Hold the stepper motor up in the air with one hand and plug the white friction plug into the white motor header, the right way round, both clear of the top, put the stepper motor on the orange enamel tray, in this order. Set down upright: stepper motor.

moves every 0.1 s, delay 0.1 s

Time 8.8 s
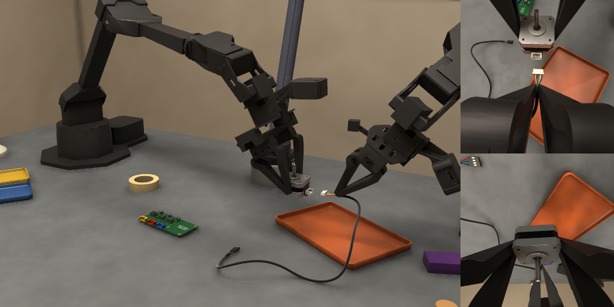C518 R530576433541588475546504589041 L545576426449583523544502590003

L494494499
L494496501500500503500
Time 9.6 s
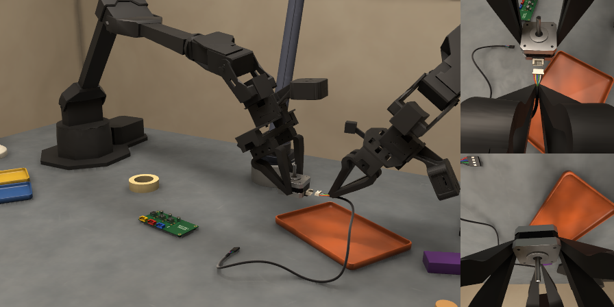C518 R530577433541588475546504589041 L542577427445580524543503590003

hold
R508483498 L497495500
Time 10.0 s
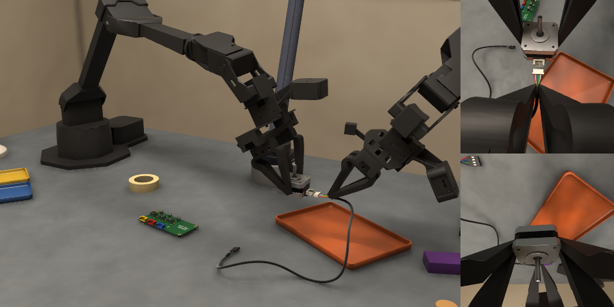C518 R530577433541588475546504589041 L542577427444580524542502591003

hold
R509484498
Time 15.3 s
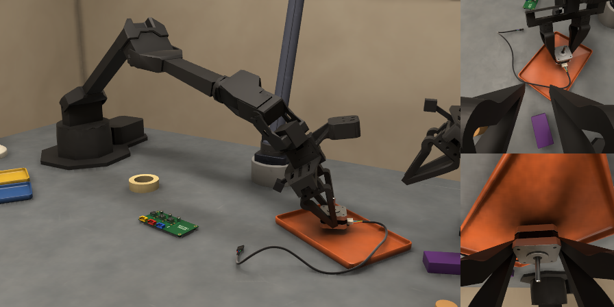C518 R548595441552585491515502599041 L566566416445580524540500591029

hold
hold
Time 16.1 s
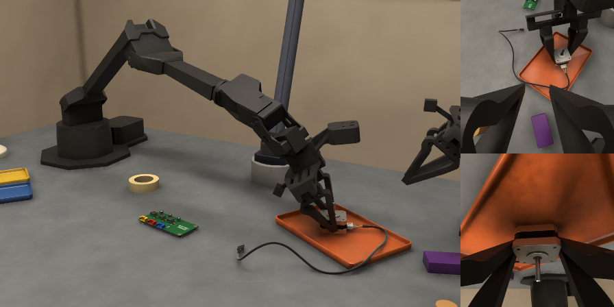C518 R548596441552585491515502599041 L566566416445580524540500591029

hold
hold
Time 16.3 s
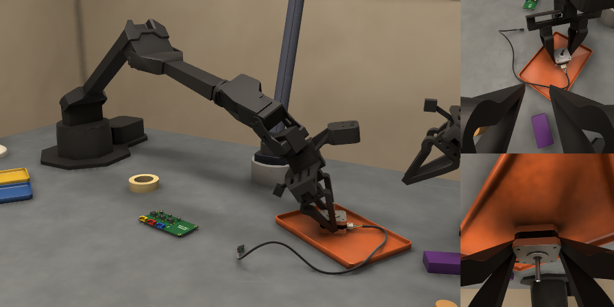C518 R548596441552585491515502599041 L566566416445580524540500591029

hold
hold
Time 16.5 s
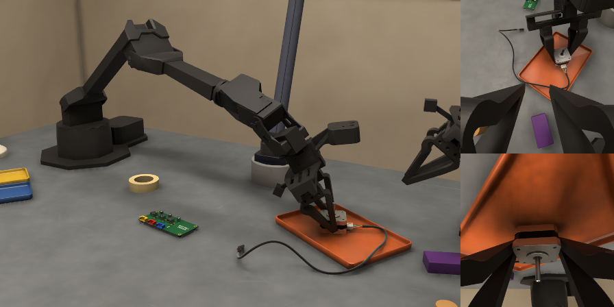C518 R548596441552585491515502599041 L566566416445580524540500591029

hold
hold
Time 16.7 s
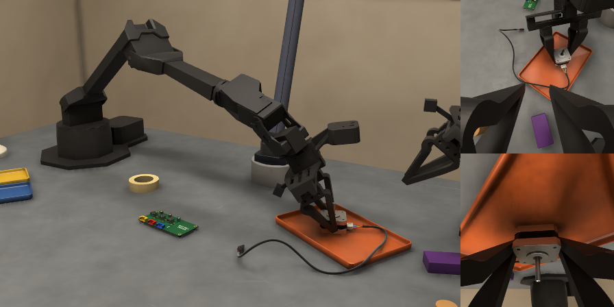C518 R548596441552585491515502599041 L566566416445580524540500591029

hold
hold
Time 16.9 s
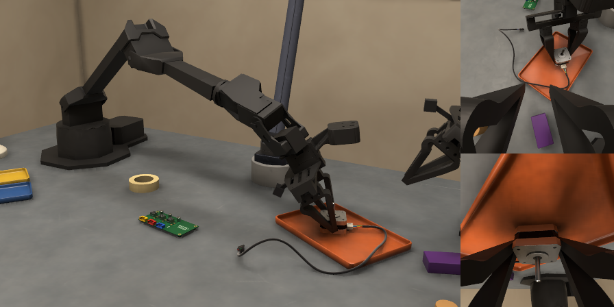C518 R548596441552585491515502599041 L566566416445580524540500591029

hold
hold
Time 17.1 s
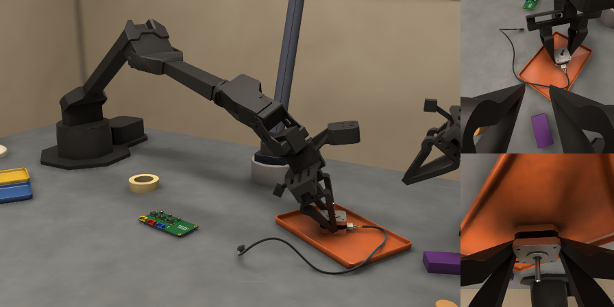C518 R548596441552585491515502599041 L566566416445580524540500591029

R505486500499500498525
R506481500498500497500
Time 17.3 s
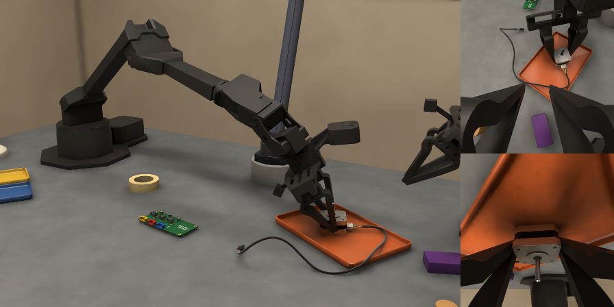C518 R548596441552585491515502599041 L566566416445580524540500591029

R507471498497500495500
R509460496496500494500
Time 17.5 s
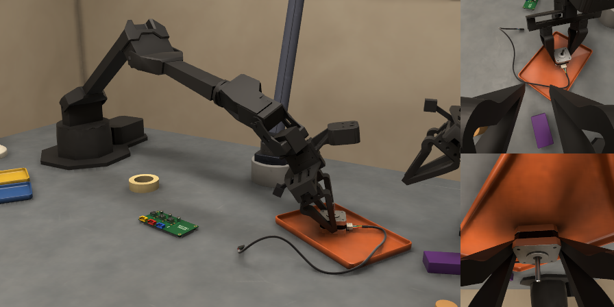C518 R548596441552585491515501599041 L566566416445580524540500591029

R505457495496501494500
R501456494
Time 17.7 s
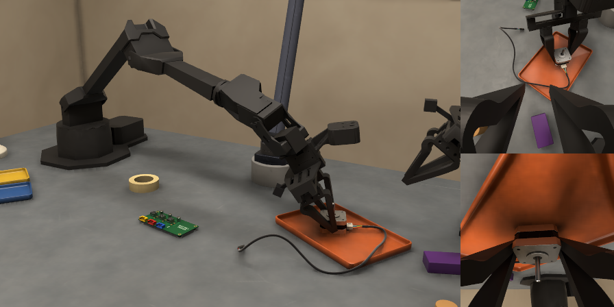C518 R548596441552585491515501599045 L566566416445580524540500591029

R498450494
R494448495497501496500
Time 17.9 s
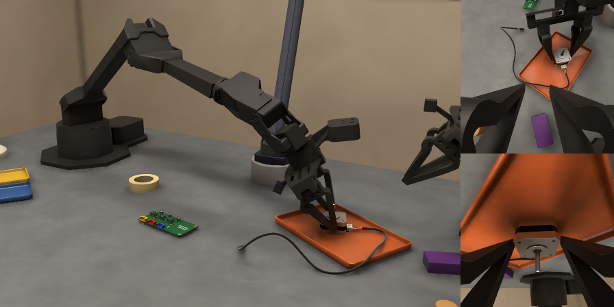C518 R548593441553584491515502599063 L566566416445580524540500591029

R491444496
R488438498
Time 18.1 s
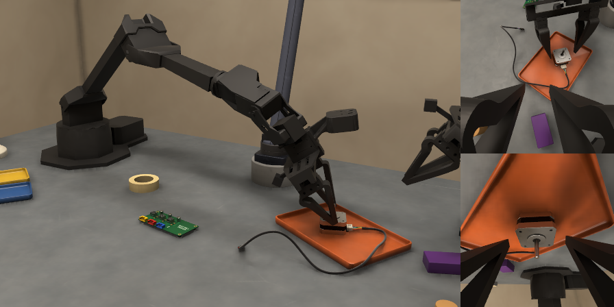C518 R547589441553584491515502599066 L566566416445580524540500591029

R485433499497501498500
R483430500
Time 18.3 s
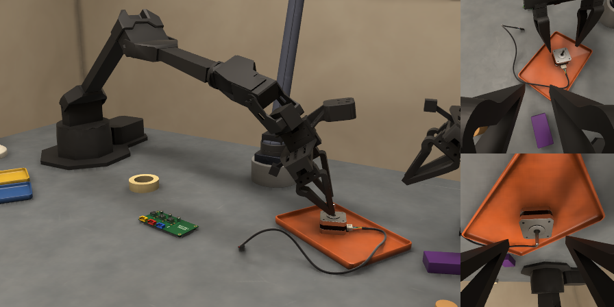C518 R545584442553584491515502599066 L566566416445580524540500591029

R484431499497501497500
R486436498497501495500
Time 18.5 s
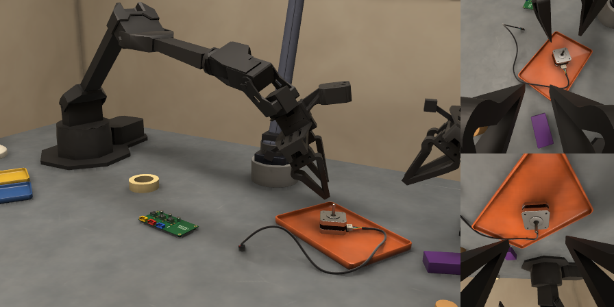C518 R543577442552585491515502599066 L566566416445580524540500591029

R490449497
R494461497
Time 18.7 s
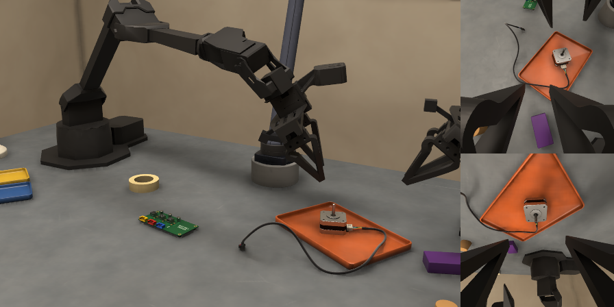C518 R541570442553584491515502599066 L566566416445580524540500591029

hold
hold
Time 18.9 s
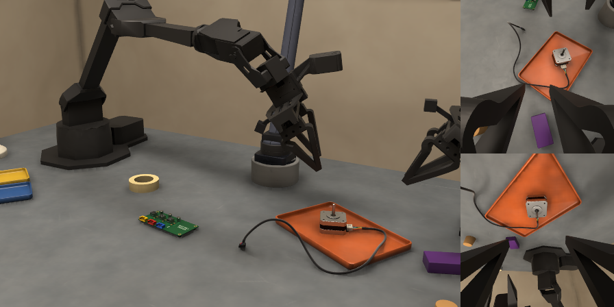C518 R540568442553584491515502599066 L566566416445580524540500591029

R500474498497501496500
hold
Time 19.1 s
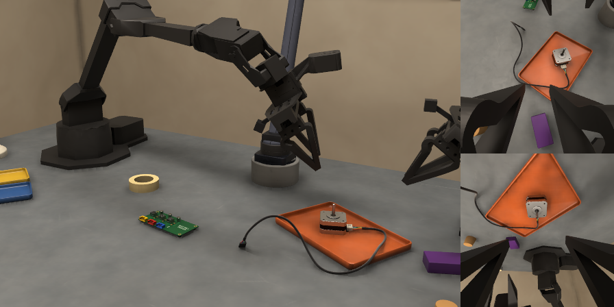C518 R540568442553584491515501599066 L566566416445580524540500591029

hold
hold
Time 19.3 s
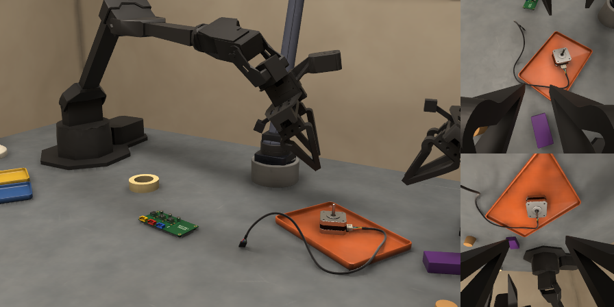C518 R540568442553584491515501599066 L566566416446580524540500591029

hold
hold
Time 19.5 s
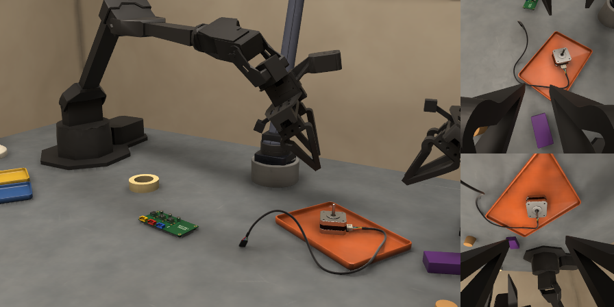C518 R540568442553584491515501599066 L566566416446580524540500591029

hold
hold
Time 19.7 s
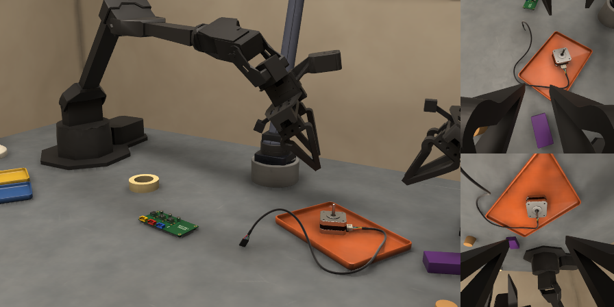C518 R540568442553584491515501599066 L566566416446580524540500591029

hold
hold
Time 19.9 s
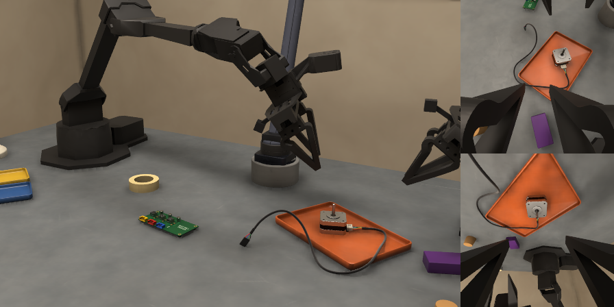C518 R540568442553584491515501599066 L566566416446580524540500591029

hold
hold
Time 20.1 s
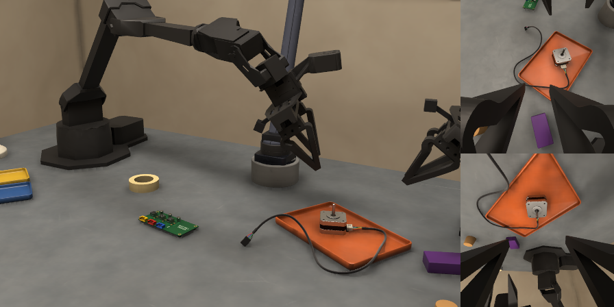C518 R540568442553584491515501599066 L566566416446580524540500591029

hold
hold
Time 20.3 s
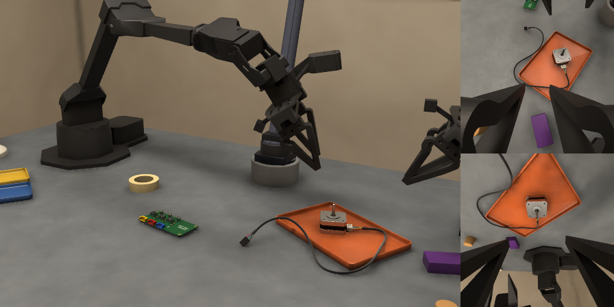C518 R540568442553584491515501599066 L566566416446580524540500591029

done
